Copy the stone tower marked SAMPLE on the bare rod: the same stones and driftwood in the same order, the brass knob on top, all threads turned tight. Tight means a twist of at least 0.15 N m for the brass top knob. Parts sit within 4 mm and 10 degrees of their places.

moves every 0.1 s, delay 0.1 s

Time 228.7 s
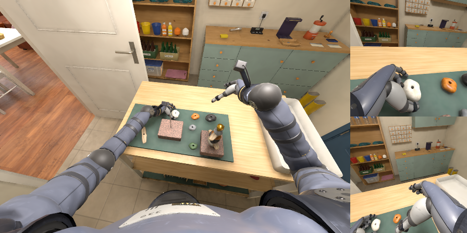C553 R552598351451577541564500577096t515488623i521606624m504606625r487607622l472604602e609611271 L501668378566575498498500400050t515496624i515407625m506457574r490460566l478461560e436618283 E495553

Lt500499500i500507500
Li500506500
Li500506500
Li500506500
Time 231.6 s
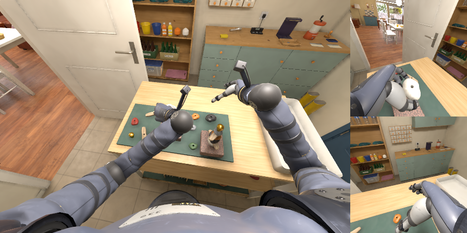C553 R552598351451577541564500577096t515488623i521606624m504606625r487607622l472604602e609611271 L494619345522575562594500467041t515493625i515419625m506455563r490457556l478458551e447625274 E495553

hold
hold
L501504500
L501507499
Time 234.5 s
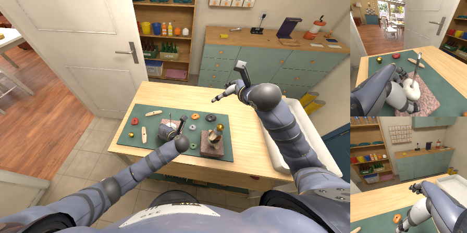C553 R552598351451577541564500577096t515488623i521606624m504606625r487607622l472604602e609611271 L495657344521575562595500467055t515501624i514407625m506456568r490458559l478459553e443631261 E495553

Lm500501505l500500502
Lt500503500i500496500r500501500l500500502
Lt500507499i500492499r500500502l500500502
Lt500510499i501490499m500500501r500500502l501501503
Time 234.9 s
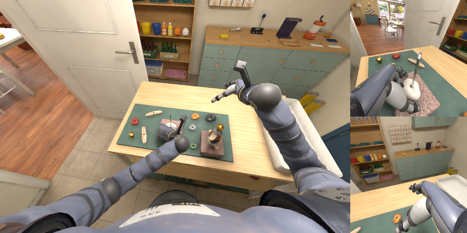C553 R552598351451577541564500577096t515488623i521606624m504606625r487607622l472604602e609611271 L495657344521575562595500467057t515502624i514403625m506457573r490460561l478460557e443631261 E495553

Lt500509499i501492499r500500502l501500502
Lr500500502
Lr500500502l500500501
Lr500500502
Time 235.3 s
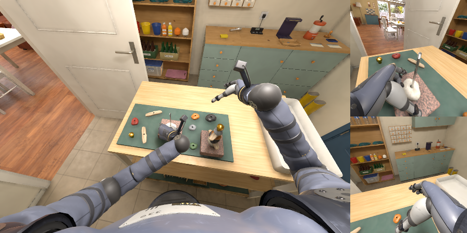C553 R552598351451577541564500577096t515488623i521606624m504606625r487607622l472604602e609611271 L495657344521575562595500467071t515512623i515395624m506457574r490460564l479461559e443631261 E495553

hold
hold
L494492494t500489501i499506501
L485485489500502500500t500484501i499512501
L471484491497511502500t500485498i500512501e459497494
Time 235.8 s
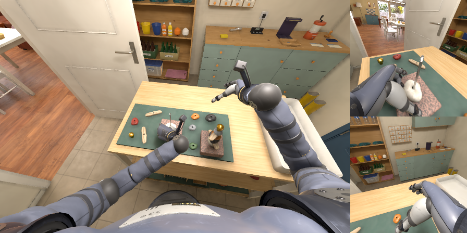C553 R552598351451576541564500577096t515488623i521606624m504606625r487607622l472604602e609611271 L492655343522575562594500467063t515507624i515400626m506457574r490460566l478461560e442632260 E495553

L457486496495519505500t500488492e439490496
L451491507494522506500t501487484i500508490e433482499
L452497518494523506500t501490485i500510485e437475503
L459501529494523506500t500495491i501511483e447471509
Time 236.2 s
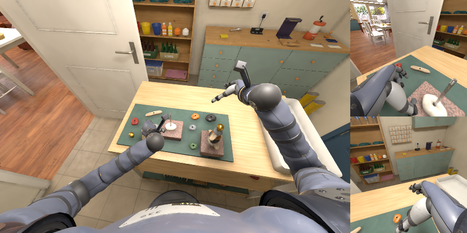C553 R552598351451576541564500577096t515488623i521606624m504606625r487607622l472604602e610611271 L475650343531582548581503442037t516488613i515415622m506457574r490460566l478461560e419628259 E495553

L467503537494523506500t499498498i500502499e460470516
L475504544494522506500t500495498i500502503m500500499r500500499l501500499e474471523
L482506548494522506500t500501501i500499500m500500501r500500501l501500500e487472530
L490509550494523506500t500498500i501505494m500500499r500500499l500500499
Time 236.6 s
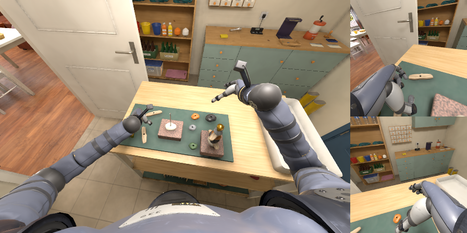C553 R552598351451576542564500577096t515488623i521606624m504606625r487607622l472604602e609611271 L461652359537589528556503417029t516482607i515421615m506457574r490460565l479461559e401615266 E495553

L497511549494521505500t500496500i501508493m500500497r500500497l500500498
L504512538496515504500t500501500i500498500m500500501r500500501l500500501
L506512524499508502500t500498498i500500499m500500501r500500501l501500500
L505509511500503501500t500503499i499496499m500500502l500500502
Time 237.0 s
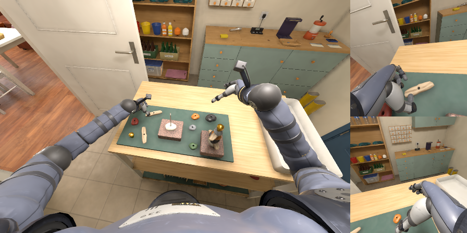C553 R552598351451577541564500577096t515488623i521606624m504606625r487607622l472604602e609611271 L460657377536593512532500405026t516482608i516424610m506457573r490460565l479461559e404606280 E495553

Li500499497r500500501
Li500498499
hold
Lt500501500
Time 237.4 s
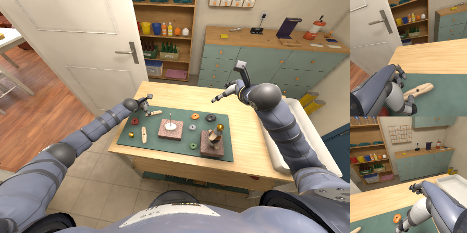C553 R552598351451577542564500577096t515488623i521606624m504606625r487607622l472604602e609611271 L461659379536593511530500405029t516483607i516422607m506457574r490460566l479461560e407606283 E495553

hold
L501501500
hold
hold
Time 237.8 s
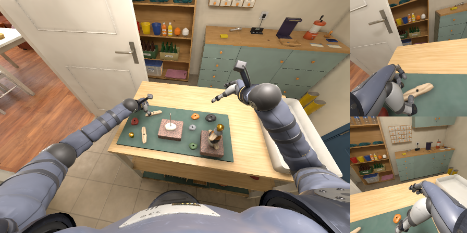C553 R552598351451577541564500577096t515488623i521606624m504606625r487607622l472604602e609611271 L461659379536593511530500405030t516484607i516422608m506457574r490460566l479461560e407606283 E495553

hold
L502505500
L505511500
L507518501500499500500
L508522502t501497500i501504500
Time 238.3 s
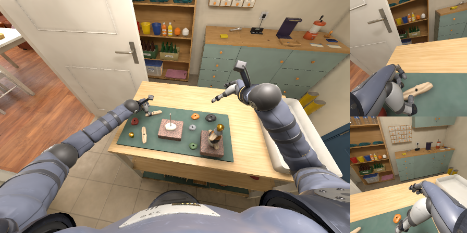C553 R552598351451577541564500577096t515488623i521606624m504606625r487607622l472604602e609611271 L462661379536593511530500405030t516484607i516422608m506457574r490460566l479461560e408607283 E495553

L508521502t501495500i501505500
L506517501e510504503
L505512501t500496500i500505500e507502502
L503508501i500505500e506502502
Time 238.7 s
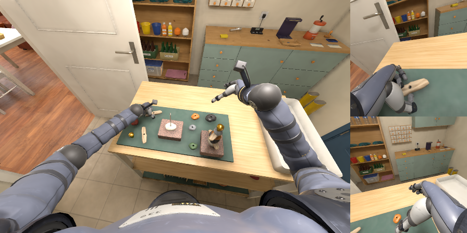C553 R552598351451577541564500577096t515488623i521606624m504606625r487607622l472604602e609611271 L466671380536593511531500405024t517480607i517426608m506457574r490460566l479461560e414610283 E495553

L502505500t500498500i500505500
Li501505500
Lt501497499i501505500
Lt501496499i501505500
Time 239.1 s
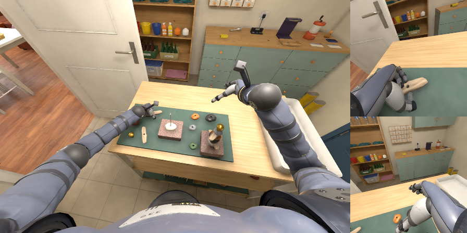C553 R552598351451576542564500577096t515488623i521606624m504606625r487607622l472604602e609611272 L467672380535593512531500405018t516477607i517432608m506457574r490460566l479461560e415610284 E495553

Li500505500
Lt500497500i499500500
Lt500499500i500502499l500500499
Lt500495498i501506497m500500498r500500498l500500498
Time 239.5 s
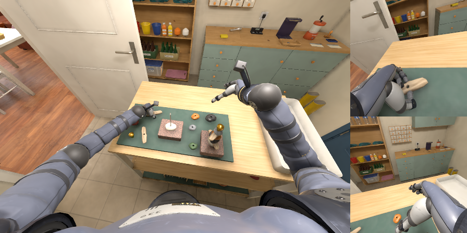C553 R552598351451577541564500577096t515488623i521606624m504606625r487607622l472604602e609611271 L467672380535593512531500405013t517474606i517435608m506457574r490460566l479461560e415610284 E495553

Lt501491497i502511495m500500497r500500497l501500497
Li502511495m500500497
Lt500489496i502513494m500500497r500500497l501499497
Lm500500497r500500497
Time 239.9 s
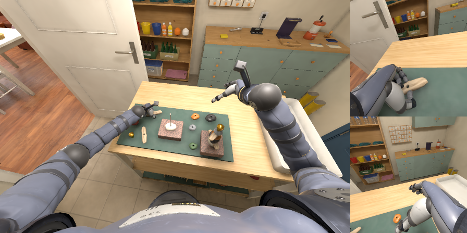C553 R552598351451577541564500577096t515488623i521606624m504606625r487607622l472604602e609611271 L467672380536593512531500405013t517473607i517435608m506457571r490460563l479461557e415610284 E495553

L500500499m500500497l501500498
L501490498m500500497r500500497l500500498
L503478496t501492496i502511495m500500497l500500498
L509464491500502500500t501495497i502508497m500500497r500500497l500500498
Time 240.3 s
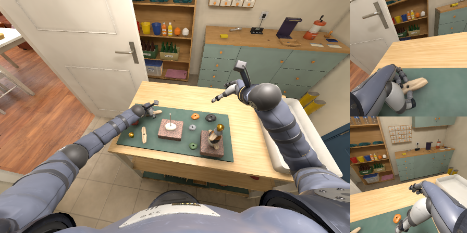C553 R552598351451577541564500577096t515488623i521606624m504606625r487607622l472604602e609611271 L467669379535593512531500405012t517473607i517435608m506457567r491460560l479460554e414610283 E495553

L514455484500504500500t500496497i501507497m500500497l500499498
L518453480500505500500i501508497r499499498e484488501
L520455477500505500500t500495497i501509496m500499498
L522457475499506500500t500493497i502510495l500499499
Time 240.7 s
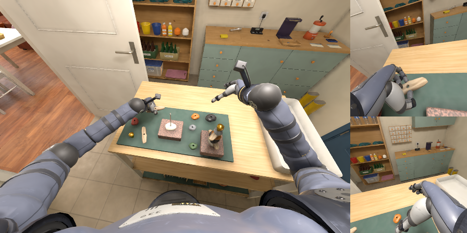C553 R552598351451576541564500577096t515488623i521606624m504606625r487607622l472604602e609611271 L474650372536593510526501403012t517473607i517435609m506457564r490459557l479459552e408606283 E495553

L523458474499506500500t500492497i502511495m500499499r500499499
L524460473500505500500t500491496i502512494
L526462471500505500500t500490495i502513493r500498499e500491508
L528466469499506500500
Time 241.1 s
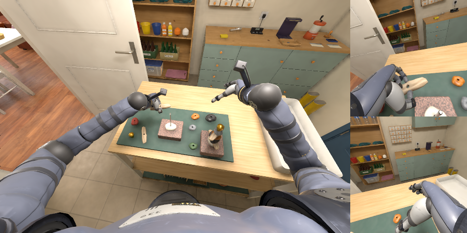C553 R552598351451577541564500577096t515488623i521606624m504606625r487607622l472604602e609611271 L484632360537593508519501402013t517473607i517435609m506455563r490458556l478458551e406603284 E495553

L528472469499506500500
L524486474
L518499481499502499500
L509503490t500492496i502512495
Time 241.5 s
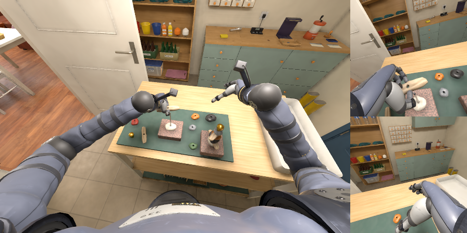C553 R552598351451577541564500577096t515488623i521606624m504606625r487607622l472604602e609611271 L495623348537593505513500401013t517473607i517435609m506455563r490457556l478458551e409602288 E495553

L502501497t500495497i502508496
Lt500496498i501507497
hold
L500500500
hold
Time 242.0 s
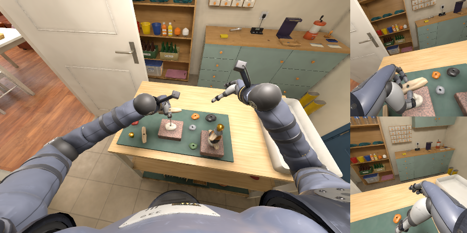C553 R552598351451577541564500577096t515488623i521606624m504606625r487607622l472604602e609611271 L496624346538593504512500401013t517473607i517435609m506455563r490457556l478458551e410603287 E495553

hold
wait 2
L499503499500497501500
L500506499501495501500
L501507499501496500500
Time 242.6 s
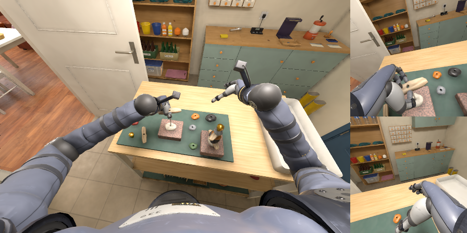C553 R552598351451577541564500577096t515488623i521606624m504606625r487607622l472604602e609611271 L496625346537593505515500401013t517473607i517435609m506455563r490457556l478458551e410603287 E495553

L500508499
L499508500
L499508501
L500511500
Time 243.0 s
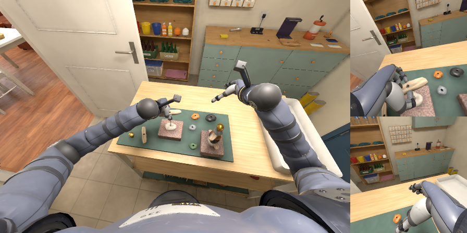C553 R552598351451577541564500577096t515488623i521606624m504606625r487607622l472604602e609611271 L496628346537593507517500401013t517473607i517435609m506455563r490457556l478458551e411605286 E495553

L500517500
L500529500e498507492
L499539500
L499540500
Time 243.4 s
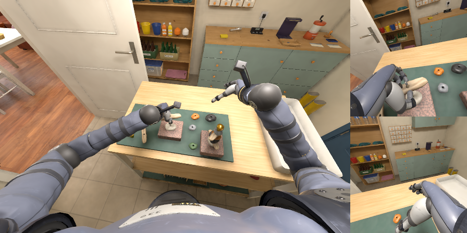C553 R552598351451577541564500577096t515488623i521606624m504606625r487607622l472604602e609611271 L496639346537593506517500401013t517473607i517435609m506455563r490457556l478458551e411608284 E495553

L500536500t500495497i502508496
L500526499500500500500t500494497i502510496
L499517499t499495497i501508496
L499511500t499496498i501507497
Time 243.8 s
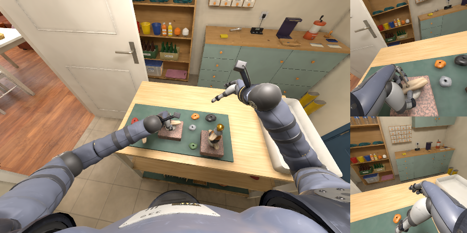C553 R552598351451577541564500577096t515488623i521606624m504606625r487607622l472604602e609611271 L496652346537593506517500401013t517473607i518435609m506455563r490457556l478458551e412613279 E495553

L500507500t499497499i501506498
Lt500499499i501502499
L500499500t500501500i500499500
Lt500503500i500498500
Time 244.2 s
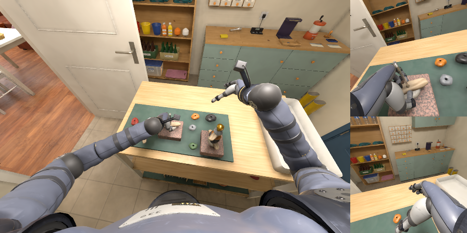C553 R552598351451576541564500577096t515488623i521606624m504606625r487607622l472604602e609611271 L496655346537593506517500401013t517473607i518435609m506455563r490457556l478458551e412614278 E495553

Lt500504500i500496500
Lt500505501i500495500
Lt499505500i499493499m500501505r500500503l500501501
Lm500502507r500501504l501502505
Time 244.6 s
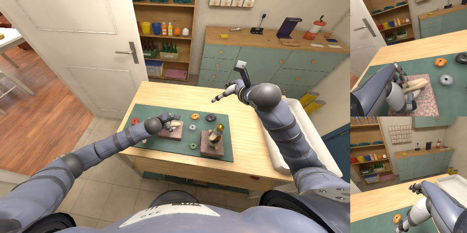C553 R552598351451577541564500577096t515488623i521606624m504606625r487607622l472604602e609611271 L496655346537593506517500401020t517478607i518430609m506455563r490457556l478458551e412614278 E495553

Lm500502508r500502507l500501504
Lt500500499m500500506l500501503
L495492499m500499504r500500503l500500502
L489482498m500499503r500500502e487490502
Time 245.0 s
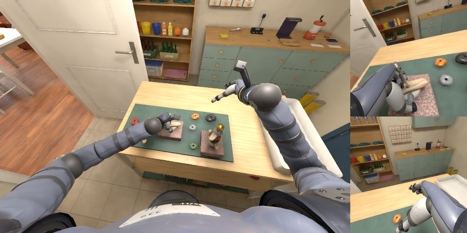C553 R552598351451577541564500577096t515488623i521606624m504606625r487607622l472604602e609611271 L496654346537593506517500401024t516480607i517426608m506457572r490459563l478460556e412614278 E495553

L477473496501495498500r500500502l500500502e479489496
L464467494503487495500e472493485
L455467492504483493500r500500502l500500502e468494478
L451471491504483493500r500501501e467492474
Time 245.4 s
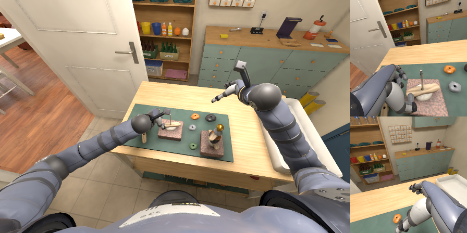C553 R552598351451577541564500577096t515488623i521606624m504606625r487607622l472604602e609611271 L484642344540590514530502404024t516480606i517426608m506457574r490459565l478460558e403610275 E495553

L450474491503483493500l501500501e468490472
L450475492503483493500e469487472
L449476492504483493500l501501501e470484471
L449477491504482493500e471482470
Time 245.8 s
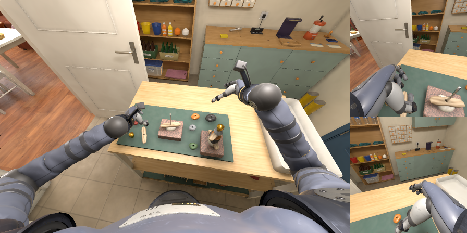C553 R552598351451576541564500577096t515488623i521606624m504606625r487607622l472604602e609611271 L462630341544585530554503416024t516480606i517426608m506457574r490460566l479460559e389606263 E495553

L449478491504482493500e473478471
L449478491504483494500
L457481493503487495500
L468486495501493497500
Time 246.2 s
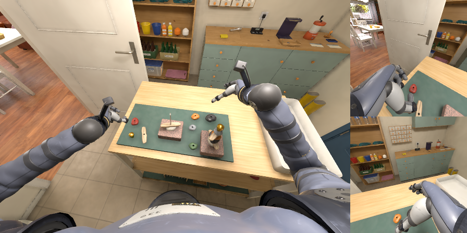C553 R552598351451576541564500577096t515488623i521606624m504606625r487607622l472604602e609611271 L439619338542578547574501433024t516480606i517426608m506457574r490460566l479461560e376596249 E495553

L481492498
L493497500500499500500
hold
hold
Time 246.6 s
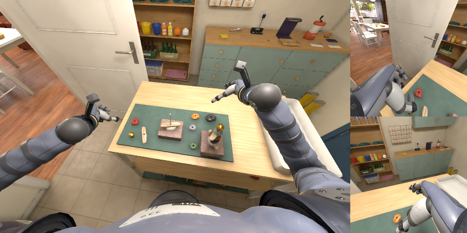C553 R552598351451577541564500577096t515488623i521606624m504606625r487607622l472604602e609611271 L432616337541577549577500436024t516480606i517426608m506457574r490460566l479461560e371589244 E495553

hold
hold
R498500500499500502500
R495501500499499504500e501499500
R492501499499498506500e503498499
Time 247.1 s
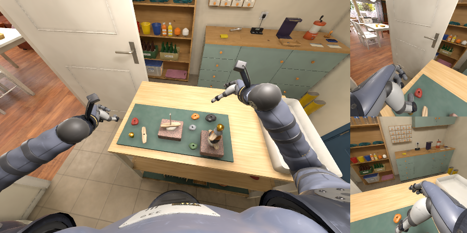C553 R552598351450576541564501577096t515488623i521606624m504606625r487607622l472604602e609612272 L432616337541577549577500436024t516480606i517426608m506457574r490460566l479461560e372589244 E495553

R489501498498497508500e502498499
R486501498497497511500e502498500
R484500497496497513500e503498499
R482499496495496515500e503498499
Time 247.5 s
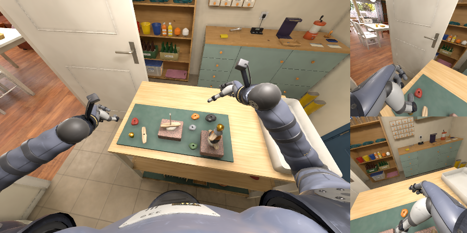C553 R546598351439570537560511579096t515488623i521606624m504606625r487607622l472604602e610611271 L432616337541577549577500436024t516480606i517426608m506457574r490460566l479461560e372589244 E495553

R480498496494496518500e503498499
R478496494492496521500e504498498
R477493492491497523500e504497498
R477491491489497525500e505496498
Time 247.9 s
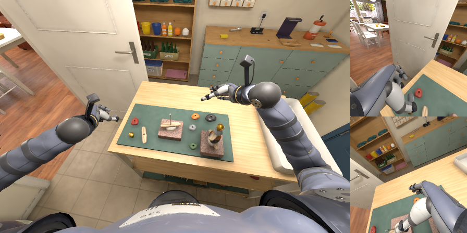C553 R536597348420554526549534580096t515488623i521606624m504606625r487607622l472604602e611610271 L432616337541577549577500436024t516480606i517426608m506457574r490460566l479461560e372589244 E495553

R478489490486497527500e505496498
R479485490484498529500e505496498
R481480491482499531500e505496498
R484477492479499533500e505496497
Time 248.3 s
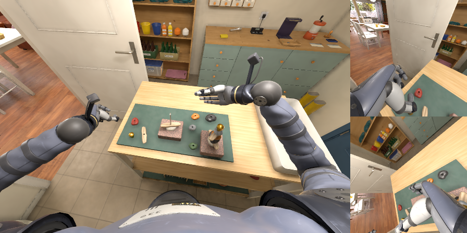C553 R526590343404521516526566571096t515488623i521606624m504606625r487607622l472604602e613608270 L432616337541577549577500436024t516480606i517426608m506457574r490460566l479461560e372589244 E495553

R488473493477500534500e506495497
R493470495474501535500e506495497
R498468499471501536500e506495497
R503467503469501537500e506495497
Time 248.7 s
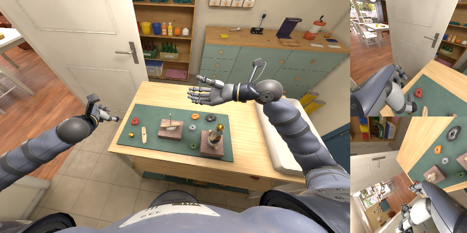C553 R520577340405475517484589542096t515488623i521606624m504606625r487607622l472604602e615606269 L432616337541577549577500436024t516480606i517426608m506457574r490460566l479461560e372589244 E495553

R509467508467502537500e506495497
R514468513465502537500e505496497
R519471517464502538500e505495497
R524475521463501538500e505496497
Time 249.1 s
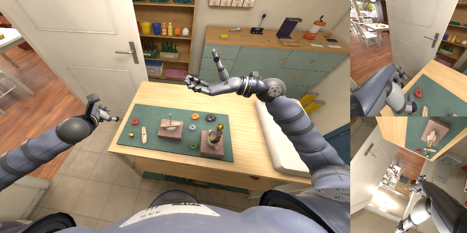C553 R524561345431442542435576498096t515488623i521606624m504606625r487607622l472604602e618604268 L432616337541577549577500436024t516480606i517426608m506457574r490460566l479461560e372589244 E495553

R528480525461501538500e504496497
R532484528461501539500e504496497
R535489530461502540500e504496497
R537494530461503541500e504497497
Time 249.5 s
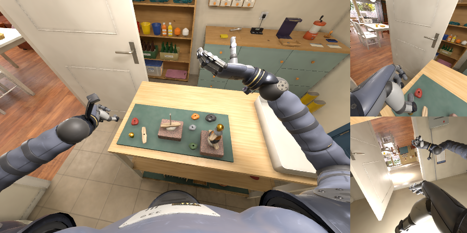C553 R538552357466448579406516470096t515488623i521606624m504606625r487607622l472604602e621601267 L432616337541577549577500436024t516480606i517426608m506457574r490460566l479461560e372589244 E495553

R538500529461504542500
R537507527461504542500
R535514524462504541500
R532521520463505540500
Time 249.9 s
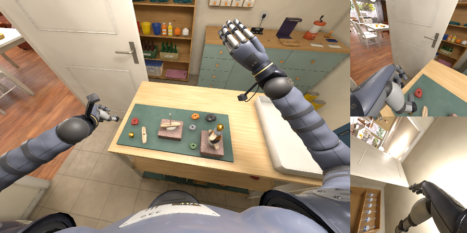C553 R556553371491492599419442488096t515488623i521606624m504606625r487607622l472604602e623599266 L432616337541577549577500436024t516480606i517426608m506457574r490460566l479461560e372589244 E495553

R528527515464506539500
R523531511465506537500
R518532506466505534500
R513532501468506532500
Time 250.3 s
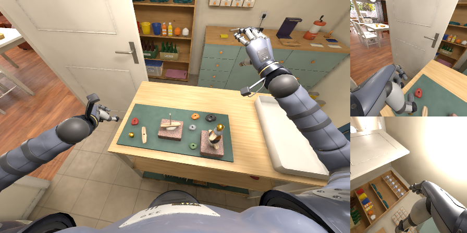C553 R568567378488542590467413536096t515488623i521606624m504606625r487607622l472604602e624597265 L432616337541577549577500436024t516480606i517426608m506457574r490460566l479461560e372589244 E495553

R510532497470507530500
R506531494471506527500
R503529491473506524500
R502526488475506521500
